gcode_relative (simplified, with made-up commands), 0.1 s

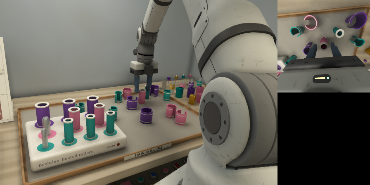R 599 -313 73, 1 -1 -100, -19 -98 0, 48. Camera -19 276 376, 69 -63 -35, -66 -75 7

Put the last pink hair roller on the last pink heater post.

G91 G1 X0.3 Y-0.2 Z-5.2 A0.1 B0.1 C0.0 S25.6
